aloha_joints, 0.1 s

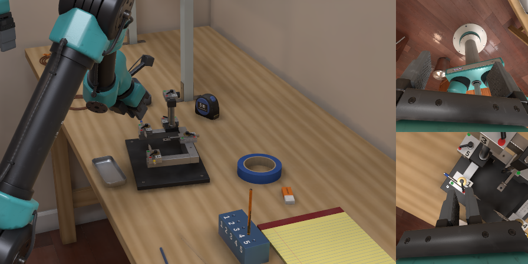R joints 6 23 124 -105 28 109, 632 -340 994, 53 -24 -81, -42 -91 0, 14. L joints -41 28 89 -15 77 19, 529 -25 1202, 0 0 -100, -46 -89 0, 94. Camera -863 -705 1712, 88 12 -45, 14 -99 0
[-0.714, 0.495, 1.548, -0.269, 1.340, 0.334, 1.00, 0.099, 0.407, 2.168, -1.829, 0.487, 1.911, 0.15]

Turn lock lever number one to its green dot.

[-0.713, 0.495, 1.548, -0.269, 1.341, 0.334, 1.00, 0.130, 0.460, 2.139, -1.905, 0.477, 1.968, 0.15]
